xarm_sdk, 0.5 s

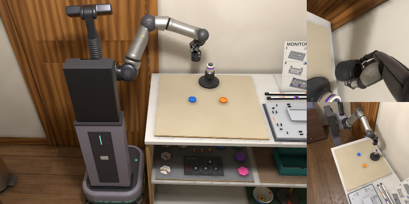R 275 -545 216, 15 -25 -96, 86 51 0, 34, tips 12 8 105, 12 71 106, 5 37 53, -9 36 48. Base. Camera -1313 -383 1174, 76 5 -64, 4 -100 -3
arm.set_servo_cartesian([275.0, -544.7, 216.5, 179.9, 16.7, 120.8])
arm.set_gripper_position(357)
arm.move_thumb(12.4, 7.8, 104.8)
arm.move_index(12.0, 71.4, 105.6)
arm.move_middle(5.4, 37.1, 53.4)
arm.move_ring(-8.6, 35.7, 47.6)
base.move(0.0, 0.0, 0.0)

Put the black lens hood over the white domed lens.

arm.set_servo_cartesian([253.1, -632.6, 211.0, 180.0, 17.0, 117.6])
arm.set_gripper_position(195)
arm.move_thumb(12.9, 29.7, 101.8)
arm.move_index(14.0, 49.4, 102.7)
arm.move_middle(5.4, 37.4, 53.3)
arm.move_ring(-8.6, 35.1, 48.1)
